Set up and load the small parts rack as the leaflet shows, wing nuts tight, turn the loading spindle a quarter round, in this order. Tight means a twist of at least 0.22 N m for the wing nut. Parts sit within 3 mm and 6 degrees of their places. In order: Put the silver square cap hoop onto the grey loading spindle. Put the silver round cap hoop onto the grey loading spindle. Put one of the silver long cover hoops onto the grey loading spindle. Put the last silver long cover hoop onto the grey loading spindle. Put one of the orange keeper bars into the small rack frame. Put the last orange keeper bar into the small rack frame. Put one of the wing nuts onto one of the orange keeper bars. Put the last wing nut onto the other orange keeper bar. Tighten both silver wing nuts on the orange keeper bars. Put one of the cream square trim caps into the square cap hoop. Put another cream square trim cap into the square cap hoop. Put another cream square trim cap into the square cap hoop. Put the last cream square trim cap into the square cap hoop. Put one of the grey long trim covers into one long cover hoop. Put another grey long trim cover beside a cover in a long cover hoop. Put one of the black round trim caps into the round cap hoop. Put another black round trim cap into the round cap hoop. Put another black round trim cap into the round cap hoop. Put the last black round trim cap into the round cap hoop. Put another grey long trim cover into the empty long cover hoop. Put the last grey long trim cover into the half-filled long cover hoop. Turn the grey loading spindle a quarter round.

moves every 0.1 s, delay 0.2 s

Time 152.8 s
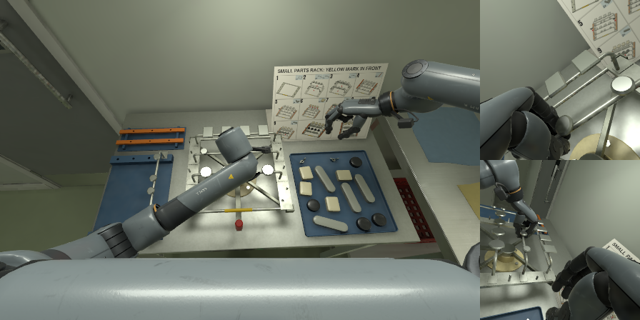C560 R573628352478597487419490558022t517527624i525566625m506566624r487540567e619540273 L494655348499600494510494401000t517460623i524447624m506450623r486457556e431614265 E500560

L500489500t500513501i501487501m500486501r500501505
L500480500t500511501m500486501r500503506
L499471499i501492500m500489500r500502507e499497507
L494466498500496500500m500495500r500501505
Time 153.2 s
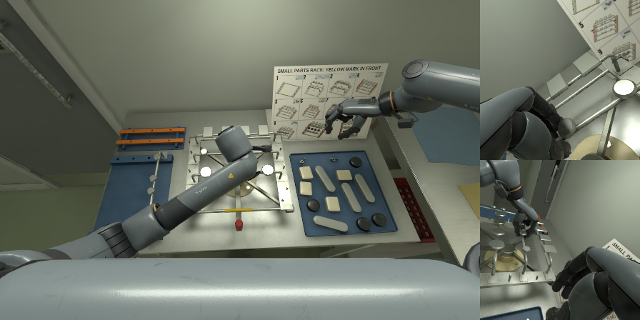C560 R573628352478597487419490558022t517527624i525566625m506566624r487540567e619540273 L494653348499600494510494401008t517466623i525441624m506442624r487458558e431614265 E500560

L486466496500492500500m500499500r500500504
L474477491500484500500
L461491486500476500500
L452501483500470500500
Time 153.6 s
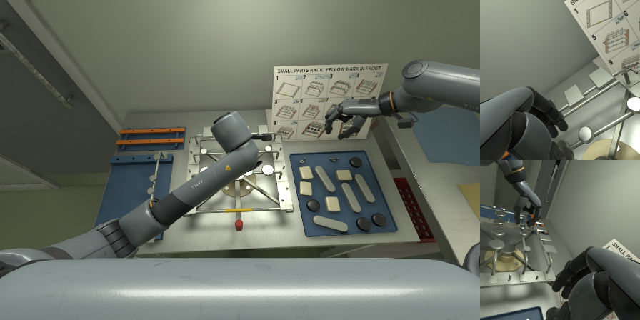C560 R573628352478597487419490558022t517527624i525566625m506566624r487540567e619540273 L491639347500600495516495401024t517473624i525433625m506432624r487460565e430613267 E500560

L448506481500467501500e494506475
L446508481500466501500e494505475
L446509481500466501500e497504475
L447512481500466501500e499503476
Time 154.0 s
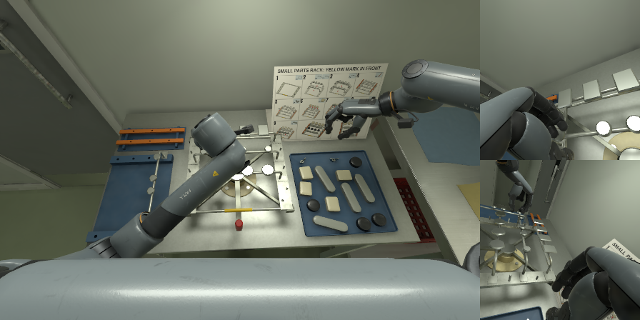C560 R573628352478597487419490558022t517527624i525566625m506566624r487540567e619540273 L473638341502600496554495416024t517473624i525433624m506433624r487460566e428616257 E500560

L447515481500467501500
L446520481500466501500
L447524481500466501500
L450527482499468501500
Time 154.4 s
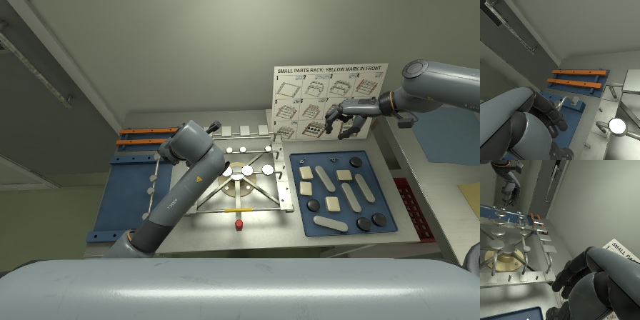C560 R573628352478597487419490558022t517527624i525566625m506566624r487540567e619540273 L450642333504600498587495451024t517473624i525433624m506433624r487460566e427617246 E500560

L454527483499471502500e503501489
L466522488500478502500e501500493
L479514493500487501500
L490507496500494501500
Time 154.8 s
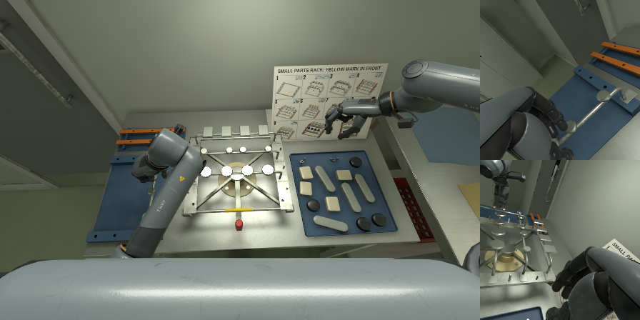C560 R573628352478597487419490558022t517527624i525566625m506566624r487540567e619540273 L429653326504600500600496496024t517473624i525433624m506433624r487460566e429618239 E500560

L497503498
hold
L500500500500500500500
L500500500
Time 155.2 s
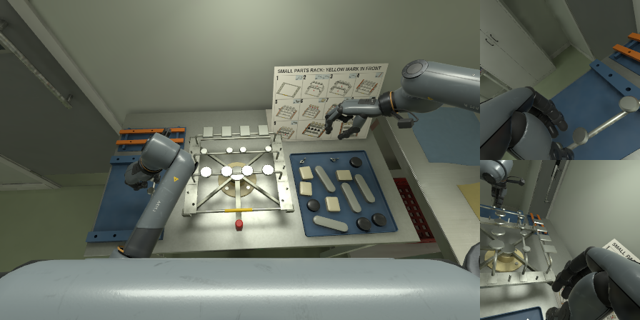C560 R573628352478597487419490558022t517527624i525566625m506566624r487540567e619540273 L423657324503600500600497509024t517473624i525433624m506433624r487460566e430618237 E500560

L500504500
L500508500
L500512500
L500515500
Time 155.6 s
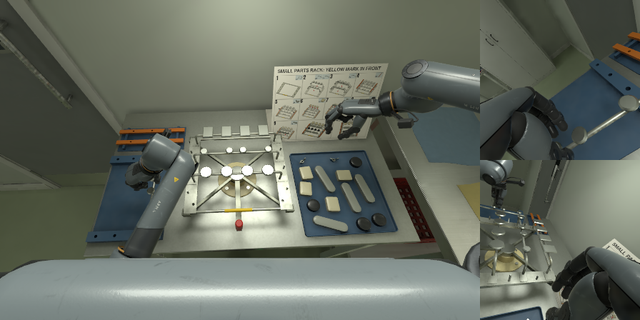C560 R573628352478597487419490558022t517527624i525566625m506566624r487540567e619540273 L423658324503600500600497509024t517473624i525433624m506433624r487460566e430618237 E500560

L500516500
L500516500
L501513500
L501510499
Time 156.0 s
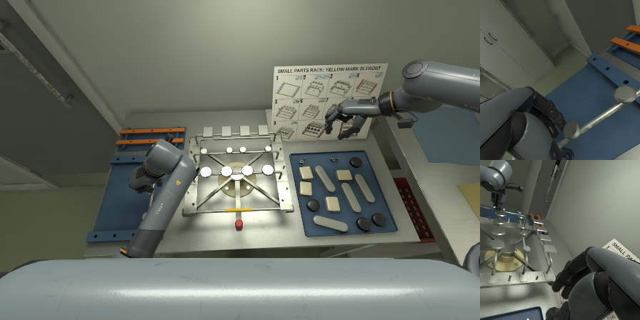C560 R573628352478597487419490558022t517527624i525566625m506566624r487540567e619540273 L423664324503600500600497509024t517473624i525433624m506433624r487460566e430618237 E500560

L500505500
hold
L500500500
hold
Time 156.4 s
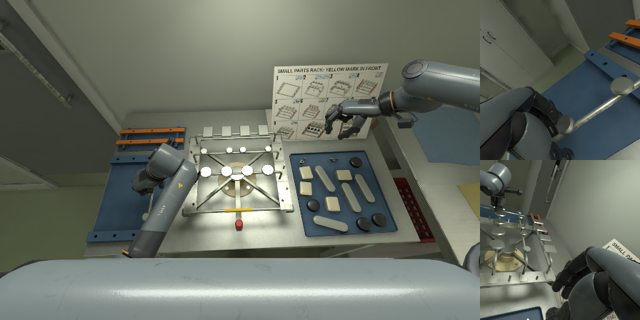C560 R573628352478597487419490558022t517527624i525566625m506566624r487540567e619540273 L423668324503600500600497509024t517473624i525433624m506433624r487460566e431618237 E500560

Lt500497500i500502500m500502500
Lt500495500i500504500m500504500
Lt500495500i500504500m500504500
Lt500495500i500505500m500504500
Lt500496500i500505500m500505500
Lt500496500i500505500
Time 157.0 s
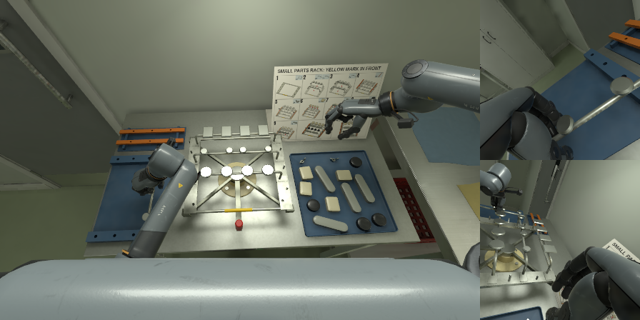C560 R573628352478597487419490558022t517527624i525566625m506566624r487540567e619540273 L423668324503600500600497509017t517469624i525436625m506436624r487460566e431618237 E500560

Lt500496500i500505500m500505500
Lt500496500i500505500m500505500
Lt500495500i500505500m500505500
Lt500495500i500505500m500505500
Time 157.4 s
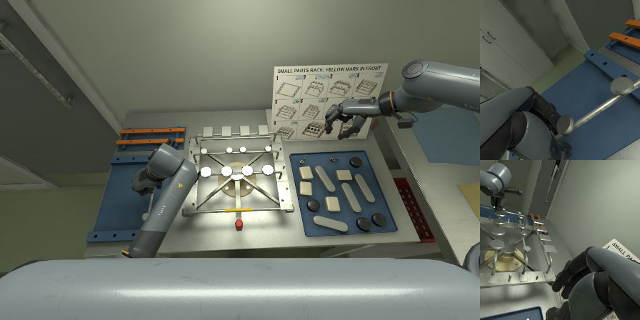C560 R573628352478597487419490558022t517527624i525566625m506566624r487540567e619540273 L423668323503600500600497509007t517465624i525442625m506441624r487460566e431618237 E500560

L500499500t500495500i500504500m500505500
L500495500t501496499i500503499m500502499
L500488500t501490496i500506497m500503497r500499498
L501477500t502483493i499509496m500506496r500500497e496500501
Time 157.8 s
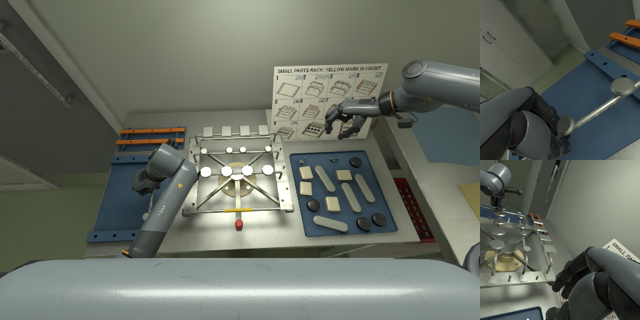C560 R573628352478597487419490558022t517527624i525566625m506566624r487540567e619540273 L423668323503600500600497509000t517460624i524446625m506447625r487460566e431618237 E500560

L503466499500502500500t502483493i499509496
L512457497499508499500i499510496m500506497r500500497
L521452495499513499500t502486494r500500497
L530449493499519500500i499509496m500506497e515502496
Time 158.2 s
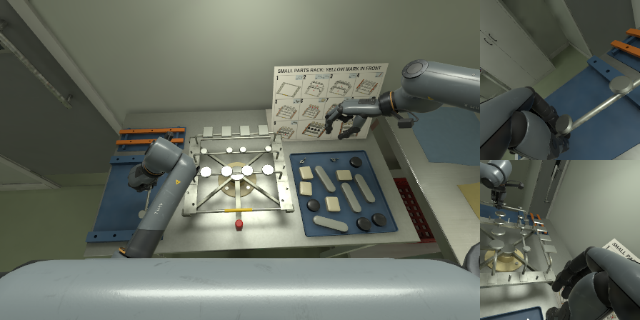C560 R573628352478597487419490558022t517527624i525566625m506566624r487540567e619540273 L424658323503600501600497507000t516457623i524447624m506448623r487460564e430618237 E500560

L537449492499523500500r500500497e533503493
L541456491499525499500e533502493
L542466491499526499500t503486494r500499497e522501494
L543480491499527500500e509500494
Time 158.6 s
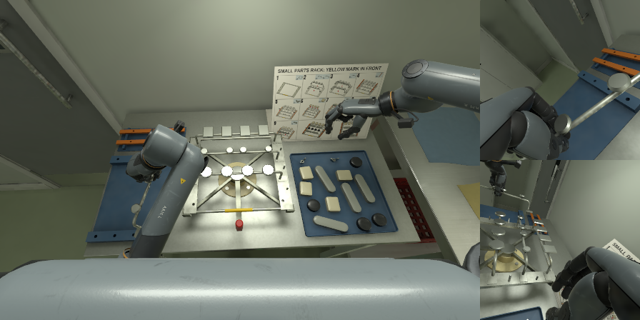C560 R573627352478597487419490558022t517527624i525566625m506566624r487540567e619540273 L436637321504600498598496481000t516457622i524448624m506449623r487460561e436619235 E500560

L544490492499527500500r500499498e499499494
L544496491499527499500i499509497r500499499e494499496
L545498491498528499500r500499499
L547499491498529499500r500499499
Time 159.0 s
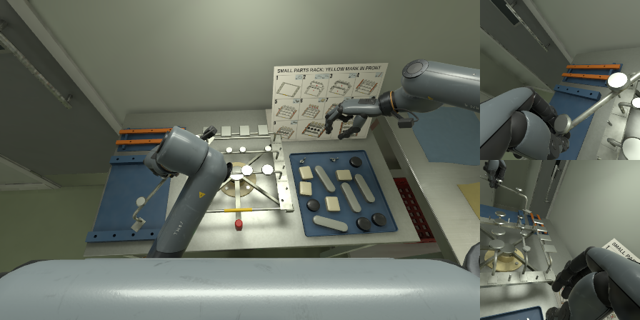C560 R573627352478597487419490558022t517527624i525566625m506566624r487540567e619540273 L455627317502600495583495444000t517457622i524447624m506449623r487459558e441619233 E500560

L547500491499528499500
L546507491499527500500
L544516491499527500500
L540530492499525500500e487499501
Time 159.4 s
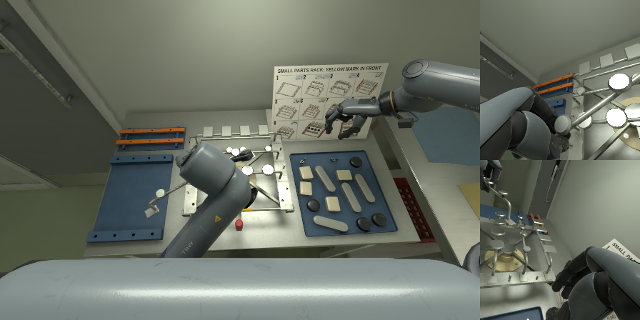C560 R573627352478597487419490558022t517527624i525566625m506566624r487540567e619540273 L474627313500600492553494416000t517457622i524447624m506449623r486457557e439619233 E500560

L535539494499521499500e486499501
L525536495499515499500e489499500
L516526497499509499500
L508514499500505499500
